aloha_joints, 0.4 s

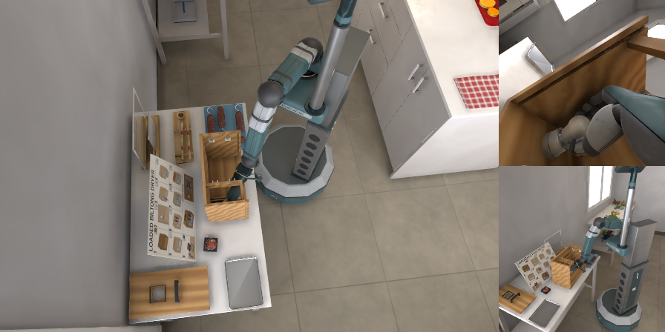R joints -85 69 95 -50 -16, 108 668 855, 21 50 -84, -15 87 48, 36, tips 11 15 124, 21 67 126, 4 67 125. Torso joints 736. Base. Camera -190 1060 2426, 18 -36 -92, -89 -46 1
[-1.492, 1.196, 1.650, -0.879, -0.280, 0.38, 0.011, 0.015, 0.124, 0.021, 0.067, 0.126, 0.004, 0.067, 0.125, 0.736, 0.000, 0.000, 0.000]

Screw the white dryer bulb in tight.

[-1.469, 1.192, 1.647, -0.846, 0.133, 0.22, 0.019, 0.039, 0.120, 0.020, 0.052, 0.122, 0.004, 0.059, 0.123, 0.736, 0.000, 0.000, 0.000]
